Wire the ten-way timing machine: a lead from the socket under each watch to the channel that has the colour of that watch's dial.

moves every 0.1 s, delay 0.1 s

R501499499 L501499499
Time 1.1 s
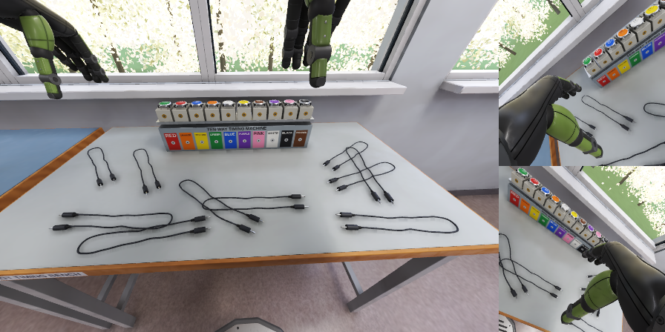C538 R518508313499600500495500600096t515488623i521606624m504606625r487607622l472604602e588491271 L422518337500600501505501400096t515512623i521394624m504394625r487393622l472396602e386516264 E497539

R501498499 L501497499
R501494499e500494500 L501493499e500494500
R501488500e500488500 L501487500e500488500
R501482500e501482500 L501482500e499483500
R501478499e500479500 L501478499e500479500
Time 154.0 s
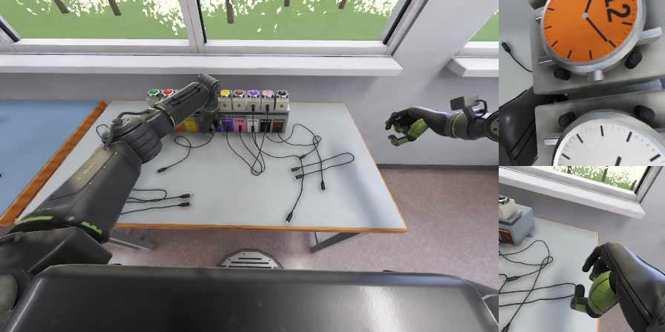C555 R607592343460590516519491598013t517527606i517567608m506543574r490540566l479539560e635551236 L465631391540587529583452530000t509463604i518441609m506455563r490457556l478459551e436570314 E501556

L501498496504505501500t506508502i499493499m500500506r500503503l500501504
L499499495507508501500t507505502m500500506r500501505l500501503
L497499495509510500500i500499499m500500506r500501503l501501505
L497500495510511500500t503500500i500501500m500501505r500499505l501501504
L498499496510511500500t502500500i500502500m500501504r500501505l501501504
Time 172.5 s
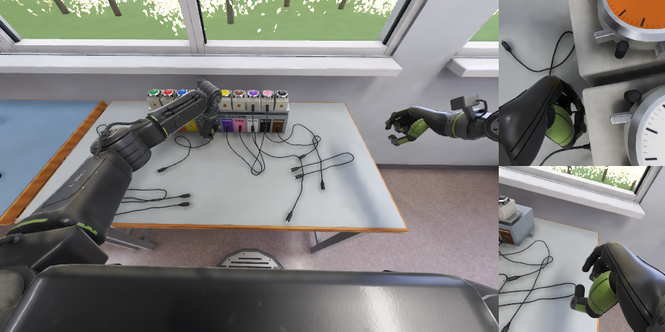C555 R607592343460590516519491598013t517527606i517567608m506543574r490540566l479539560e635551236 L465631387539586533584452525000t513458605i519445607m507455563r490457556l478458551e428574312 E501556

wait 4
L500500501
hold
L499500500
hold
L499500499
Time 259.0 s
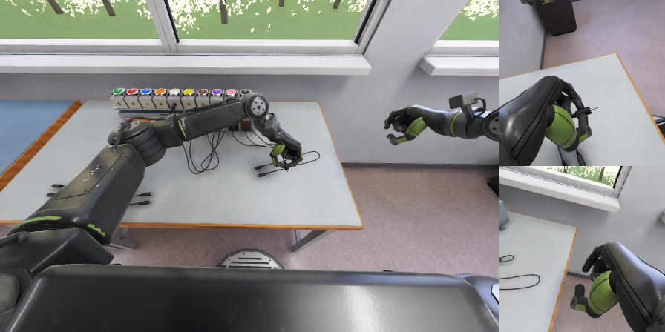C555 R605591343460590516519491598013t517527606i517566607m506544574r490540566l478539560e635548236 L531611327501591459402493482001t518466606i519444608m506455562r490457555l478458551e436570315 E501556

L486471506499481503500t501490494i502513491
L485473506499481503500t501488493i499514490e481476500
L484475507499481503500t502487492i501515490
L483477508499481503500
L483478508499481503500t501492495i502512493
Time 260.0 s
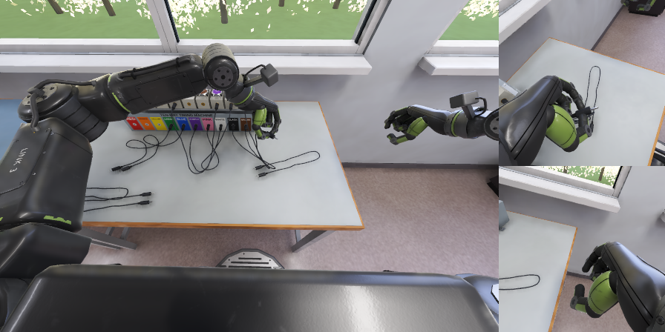C555 R606590343460590516519491598013t517527606i517566607m506544574r490540566l478539560e635548236 L515586336520591463439482423001t518466606i520444608m507455562r490457555l478458551e417549312 E501556

L479487510498481502500
L478488510498481502500
L478490510497482502500
L478491511497481502500e492489495
L478492511497481502500e493488495
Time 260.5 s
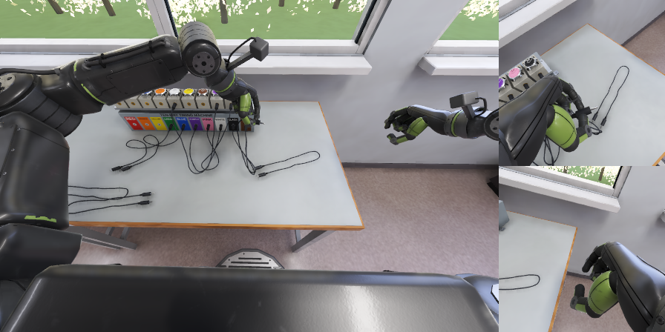C555 R606590343460590516519491598013t517527606i517566607m506544574r490540566l478539560e635548236 L505580342529590468470476408002t518466606i519444608m507455562r490457555l478458551e410544309 E501556

L478494511498481502500
L477496511497481502500
L477496511497481501500
L477498511497482501500
L477499511497482500500
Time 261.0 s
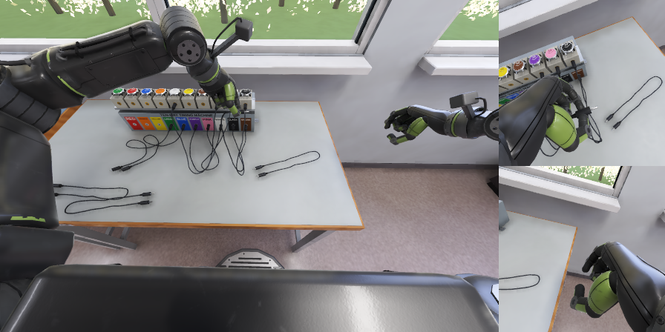C555 R606590343460590516519491598013t517527606i517566607m506544574r490540566l478539560e635548236 L493577349537589474505471405002t518466606i519444608m507455562r490457555l478458551e406540306 E501556

L478500512497481500500
L478502511498481500500
L478503511498481500500
L479504511497481500500e498496498
L480505511497481500500
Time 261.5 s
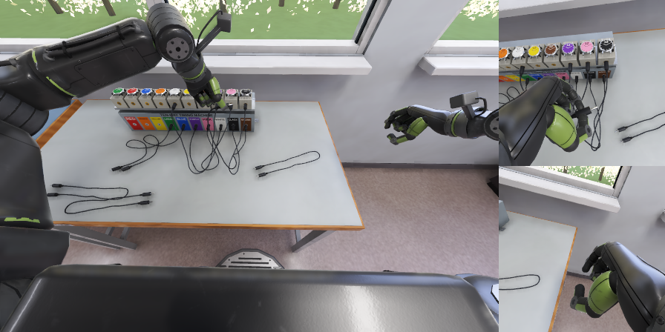C555 R606590343460590516519491598013t517527606i517566607m506544574r490540566l478539560e635548236 L482578356544588484537466414002t518466606i519444608m507455562r490457555l478458551e403539304 E501556

L480506511497481500500
L480508511497481499500
L480510512498481499500
L481510511498481499500
L482511510498481499500
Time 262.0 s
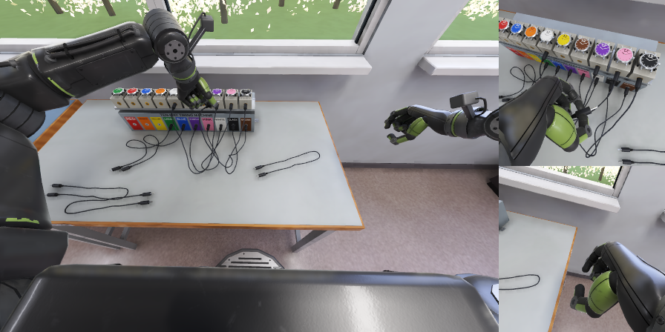C555 R606590343460590516519491598013t517527606i517566607m506544574r490540566l478539560e635548236 L472582363549587496564461434002t518466606i519444608m507455562r490457555l478458551e402540304 E501556

L483512510498481498500
L485513511498481498500
L485514510498481498500
L486515510498481498500
L487517510498481498500e503505502
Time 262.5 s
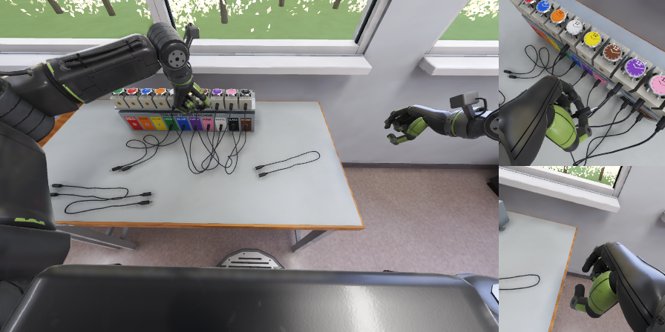C555 R606590343460590516519491598013t517527606i517566607m506544574r490540566l478539560e635548236 L464589370551585510581456462002t518466606i519444608m507455562r490457555l478458551e402543304 E501556

L489517510499482498500
L490517510499482498500
L492517511499485498500
L493514512500488498500
L496510510500492499500
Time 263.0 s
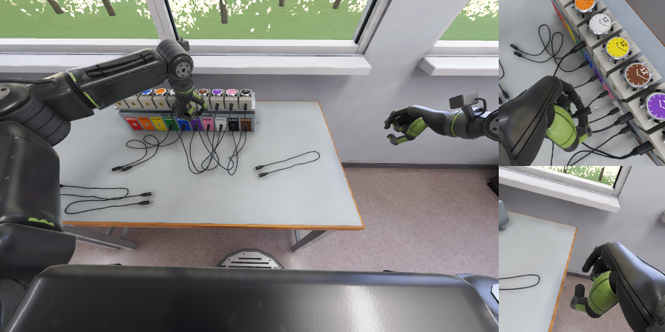C555 R606591343460590516519491598013t517527606i517566607m506544574r490540566l478539560e635548236 L459599377549584524587452491002t518466606i519444608m507455562r490457555l478458551e405547306 E501556

L498506508500496499500
L499502504
hold
hold
hold
hold
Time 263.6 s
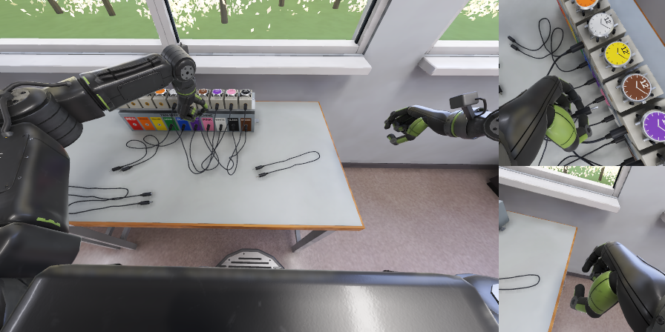C555 R606591343460590516519491598013t517527606i517566607m506544574r490540566l478539560e635548236 L458603381548583528587450498002t518466606i519444608m507455562r490457555l478458551e408549308 E501556

L498500502501499500500
L498500505502497500500
L498501508503496500500
L497501510503496500500
L497501509502497500500
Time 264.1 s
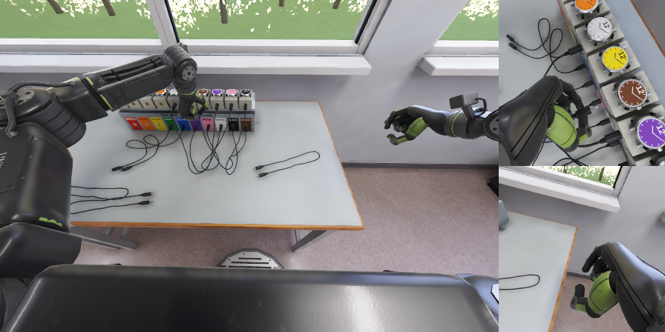C555 R606591343460590516519491598013t517527606i517566607m506544574r490540566l478539560e635548236 L457603384547582532587450500002t518466606i519444608m507455562r490457555l478458551e409550308 E501556

L499500508
L499499507
L499499506
L499499504
L499498502
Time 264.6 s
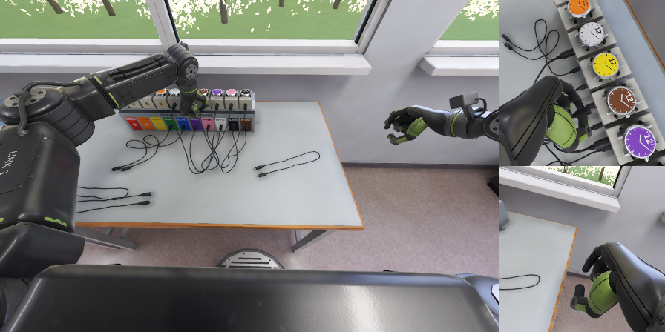C555 R606591343460590516519491598013t517527606i517566607m506544574r490540566l478539560e635548236 L457604388546582534587450501001t518466606i519444608m507455562r490457555l478458551e412550310 E501556

L499498502t499495497i501509495
Lt500493496i502511494
Lt500492495i502512492
Lt502490494i503514491
L500498500501500499500t502489493i501515490
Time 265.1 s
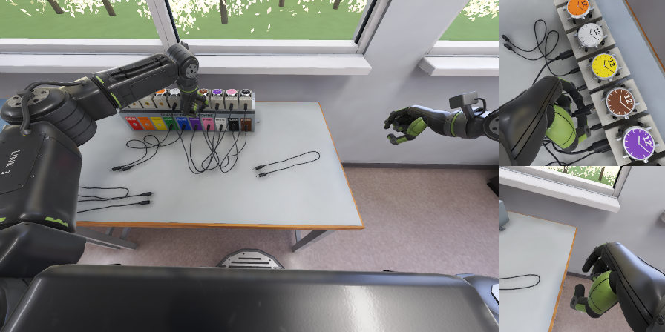C555 R606591343460590516519491598013t517527606i517566607m506544574r490540566l478539560e635548237 L457604389546582534587451501001t517466606i521444608m507455562r490457555l478458551e413551311 E501556

Lt502488493i501516489
hold
hold
hold
hold
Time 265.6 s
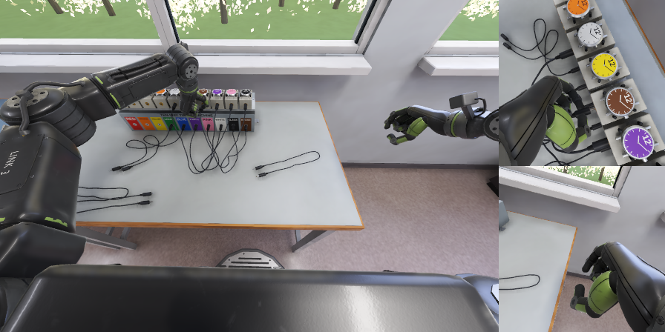C555 R606591343460590516519491598013t517527606i517566607m506544574r490540566l478539560e635548237 L457604389547581534587450501001t517466606i520444608m507455562r490457555l478458551e412551310 E501556

L500498503500499500500t503481487i504521483m500500501
L500498505499497500500t504479486i505523482
L500498506498497500500t504476484i505525480
L500498505498497500500
L500498506499496500500
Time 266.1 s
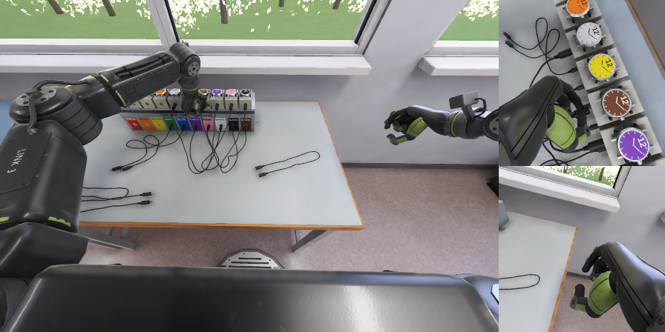C555 R606591343460590516519491598013t517527606i517566607m506544574r490540566l478539560e635548237 L458604391545583534587450505000t517465606i519444607m506455563r490457555l478458551e415551312 E501556

L500498507499496500500i506526480
L500498506499497500500
L500498506
L499498507
hold
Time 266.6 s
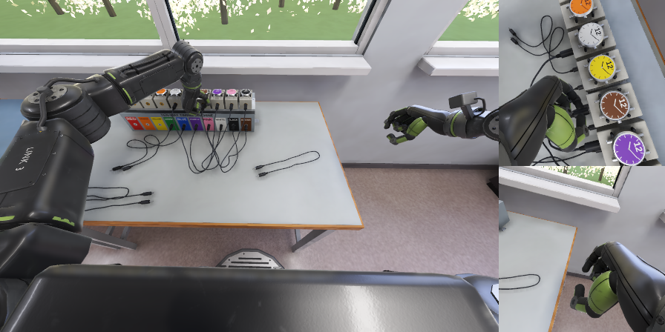C555 R606590343460590516519491598013t517527606i517566607m506544574r490540566l478539560e635548238 L458604392543583534586451511000t515464605i519444608m506455563r490457555l478458551e418551314 E501556

hold
hold
L500498504
L500498505
hold
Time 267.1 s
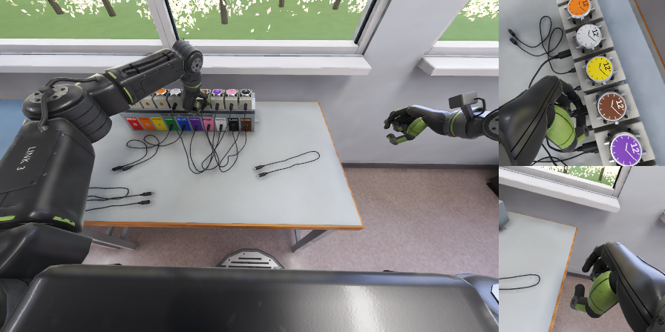C555 R606591343460590516519491598013t517527606i517566607m506544574r490540566l478539560e635548237 L458604393543583534586451511000t515464605i519444608m506455563r490457555l478458551e419551314 E501556

hold
hold
L499499506t507477485m500500499
hold
L500499507t506477484i506525481
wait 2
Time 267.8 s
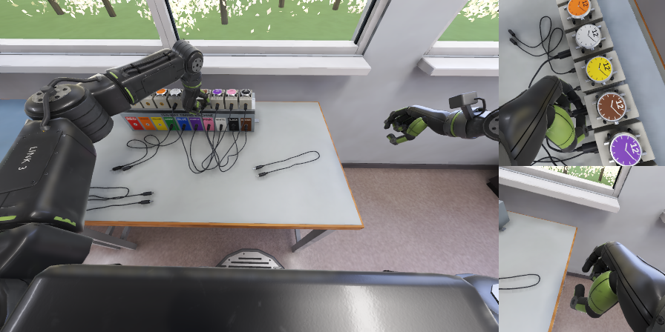C555 R606590344460590516519491598013t517527606i517566607m506544574r490540566l478539560e635548238 L458604393543583534586451511000t514464605i519444608m507455562r490457555l478458551e420551315 E501556

L499500500t505483490i504519488
L499499498t501495497i501507497
Lt500501500i500499500
L500498498t499504501i499497500
L498496495500502499500t500506501i499494500m500500501
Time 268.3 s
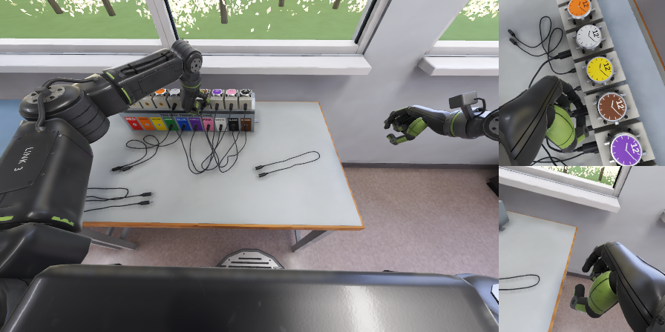C555 R606591343460590516519491598013t517527606i517566607m506544574r490540566l478539560e635548237 L457604392543583535586451511002t514465606i518442608m507455562r490457555l478458551e418551313 E501556

L496492491501504499500t501510501i499491499m500501505r500501502l500501501
L493484483502506500500t502505500i499491499m500501506r500502506l501502505
L492477476503509500500i500496500m500500506r500502505l500502504
L492474468503511500500t502499500m500500506r500502507l501502506
L493475462502513500500i500502500m500500505
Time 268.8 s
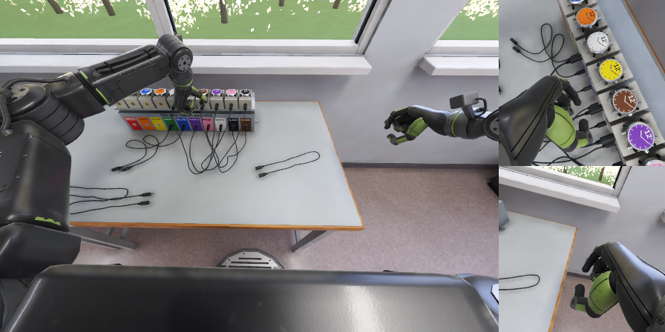C555 R606591343460590516519491598013t517527606i517566607m506544574r490540566l478539560e635548236 L455596384547582533587450499014t516473606i517432608m507456569r490459561l478460555e409548308 E501556

L495480458500513501500t501499500m500501504r500501505l501501504e469490478
L497487455500513501500r500500502
L498497455500514501500m500500502
L498507457499514501500
L498514465500513501500
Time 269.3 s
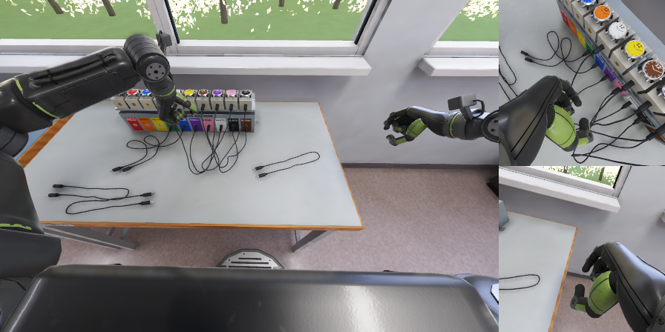C555 R606591343460590516519491598013t517527606i517566607m506544574r490540566l478539560e635548236 L454591361552582522585452477012t517472607i517434608m507456574r490460566l479461559e392546297 E501556

L498517475500512501500r500500501
L498516486500509501500
L499512494500506500500
L500506498500503500500
hold
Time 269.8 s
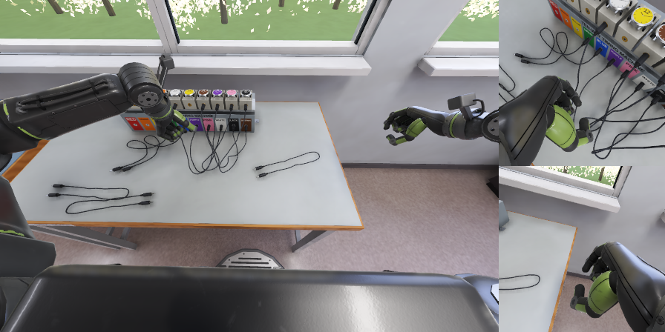C555 R606591343460590516519491598013t517527606i517566607m506544574r490540566l478539560e635548237 L453598352554583514581453463012t517472607i517434608m507456574r490460566l479461559e386550290 E501556

hold
hold
B500502500
B501508500
L498499499 B503517500
B504527500
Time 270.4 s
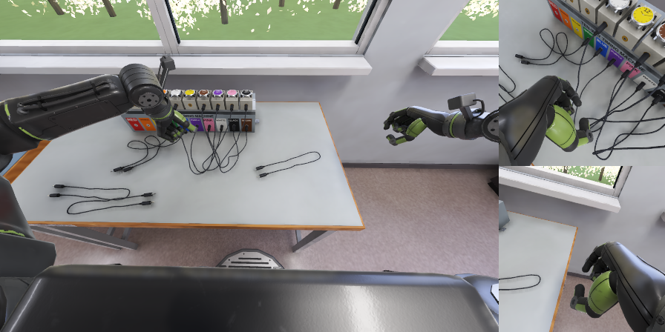C555 R605592343460590516520491598013t517527606i517566607m506544574r490540566l478539560e635548237 L453598352554583513581454463012t517472607i517434608m507456574r490460566l479461559e385550290 E501556

B505536500
B506544500
B507550500
B508555500
B509561500
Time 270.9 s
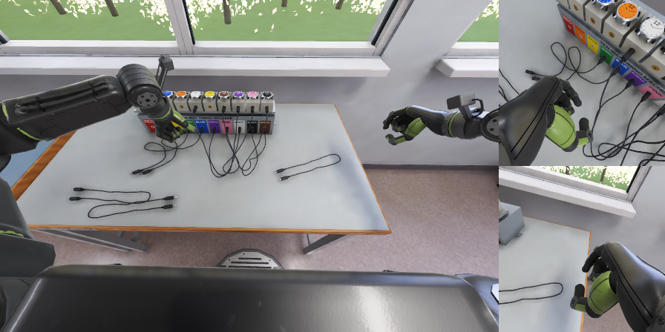C555 R605591343460590516519491598013t517527606i517566607m506544574r490540566l478539560e635548237 L453599352554583513581454463012t517472607i517434608m507456574r490460566l479461559e385550290 E501556

B509564500
B509567500
B510568500
B510567500
B509566500
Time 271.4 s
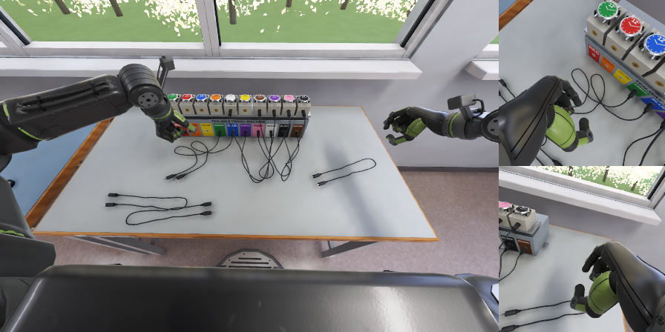C555 R606591343460590516519491598013t517527606i517566607m506544574r490540566l478539560e639548236 L453598352554583513581454463012t517472607i517434608m507456574r490460566l479461559e390550290 E501556

B509563500
B508559500
B508554500
B507547501
B506540501
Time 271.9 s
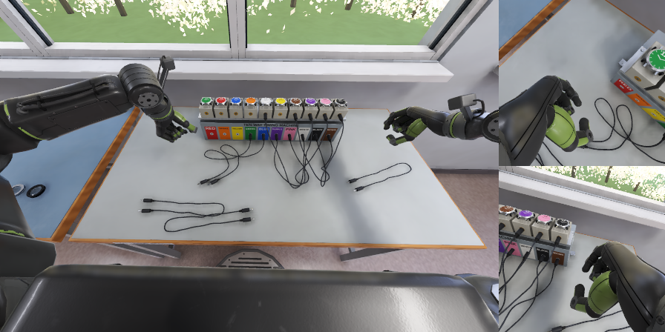C555 R606591343460590516519491598013t517527606i517566607m506544574r490540566l478539560e639548236 L454599352554583513581453463012t517472607i517434608m507456574r490460566l479461559e389550290 E501556

B504531500
B503523499
B502514500
hold
hold
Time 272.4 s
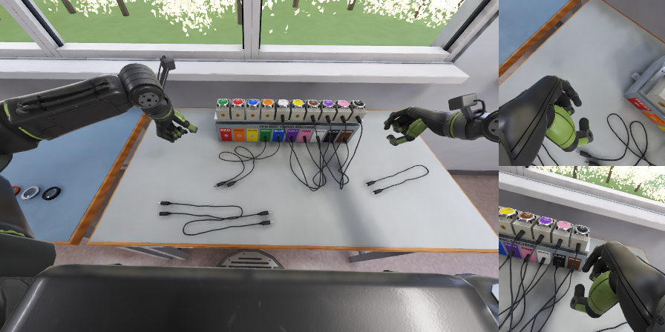C555 R606591343460590516519491598013t517527606i517566607m506544574r490540566l478539560e637548236 L454599352554583513580453463012t517472606i517434608m507456574r490460566l479461559e387550290 E501556

hold
hold
hold
hold
R500499497500498500500t499493501i499507500 L496498499501502501500t500501500i500499500
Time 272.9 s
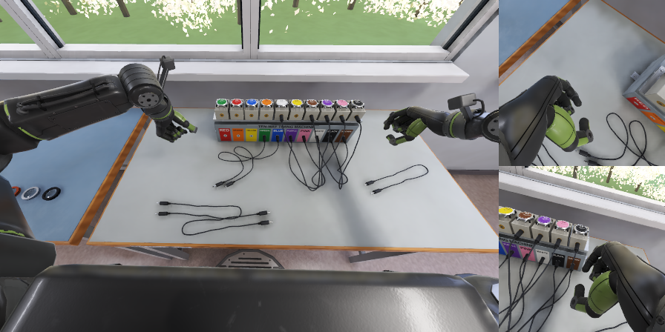C555 R606591343460590516519491598013t517527606i517566607m506544574r490540566l478539560e635548237 L453598352554583513581454463012t517472606i517434608m507456574r490460566l479461559e386550290 E501556

R505501494499496500500t498485507i498518509 L494495499502504502500
R510504490498492500500t497484508 L490492498503507503500
R513508488498488500500 L485489497504511504500
R514515487498485500500t498494504 L481488497505514506500
R513522486497483500500t501498502 L477487497506515507500
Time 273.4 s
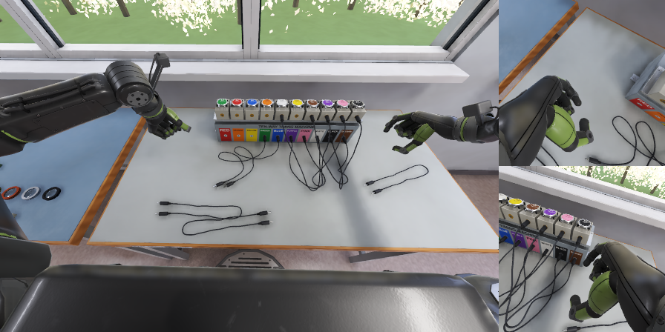C555 R610594339458591508506494600038t514511614i515584616m506544574r490540566l478539560e635547236 L448595351551586511577460451013t517473606i517433608m507456575r490460566l479461559e383549287 E501556

R511529488497483500500t500499501 L474488498507516506500
R509536491497483500500t501500500 L473490497507516506500
R507543493497483499500 L471492496508516505500
R504546495498485499500 L471493496508516505500
R502544497498488499500 L469495496508517505500
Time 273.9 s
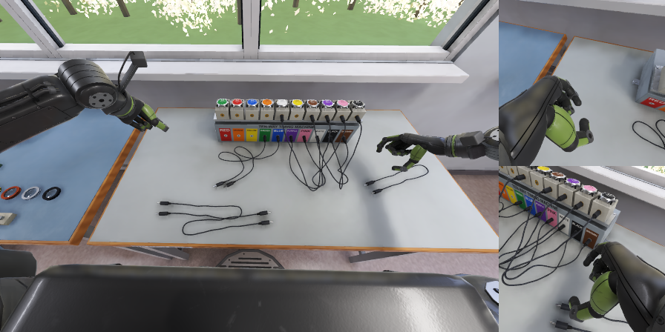C555 R616614333459591490475500597040t515509616i515584616m506544574r490540566l478539560e635554242 L434590350543590509563477426013t517473606i517433608m507456575r490460566l479461559e375548274 E501556

R501538498499491499500 L467496496509517504500
R500527499499495499500 L465498495509516503500
R499516499 L464500494509516503500
R500507499 L463502495509516502500
L462503495510516502500
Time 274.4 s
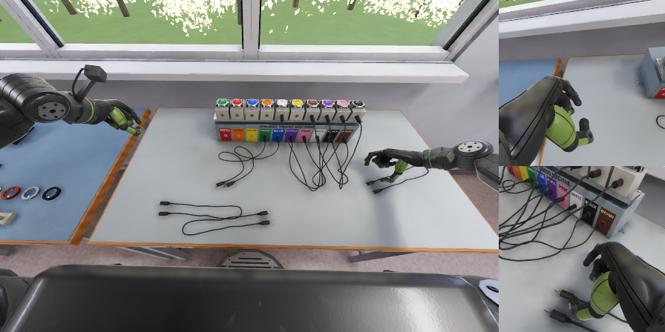C555 R617630333461590483464502593040t515509616i515584616m506544574r490540566l478539560e633563250 L416589348540591511538494408013t517473606i517433608m507456575r490460566l479461559e369550255 E501556

L465504495509515502500
L469503496508512501500
L478502497506509500500
L485502497503506501500
L493501498501503501500
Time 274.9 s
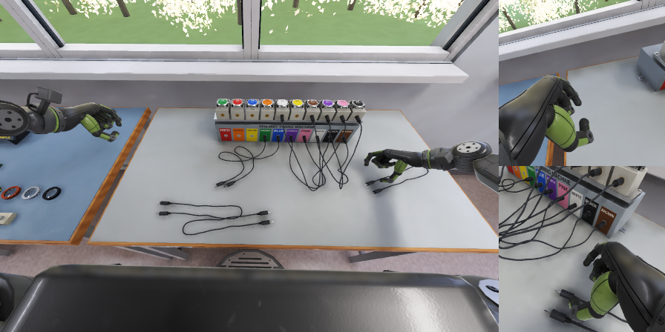C555 R617630333461591483465502594040t515509616i515584616m506544574r490540566l478539560e633563250 L401591347541590514517508402013t517473606i517433608m507456575r490460566l479461559e367550242 E501556

hold
hold
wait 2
L501499499
R501499499
L501498499
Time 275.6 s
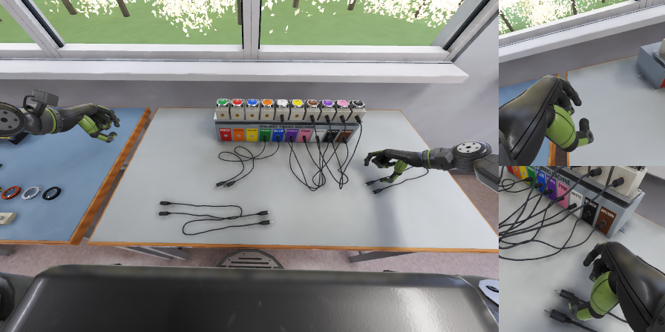C555 R617630333461591483465502594040t515509616i515584616m506544574r490540566l478539560e633563250 L400592347541590514515508402013t517473606i517433608m507456575r490460566l479461559e367550241 E501556

hold
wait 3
R499500499
R498501498
R498503497
R498504497
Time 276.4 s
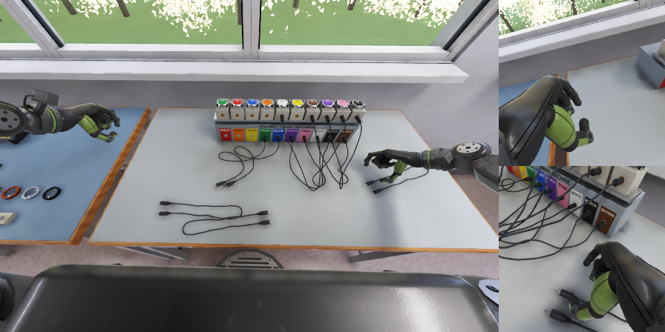C555 R617630333461591483465502594040t515509616i515584616m506544574r490540566l478539560e633563250 L400591347541590514515508402013t517473606i517433608m507456575r490460566l479461559e367550241 E501556

R497504497
R497503498500501500500
R498503498
R499504498
R500504499
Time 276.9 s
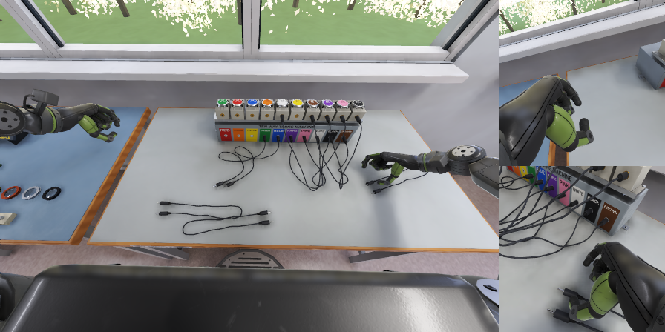C555 R616633332461591484465502594040t515509616i515584616m506544574r490540566l478539560e633563249 L400591347541590514515508402013t517473606i517433608m507456575r490460566l479461559e367550241 E501556

R500504499
R500505499
R500505499
R500504499
R500504500
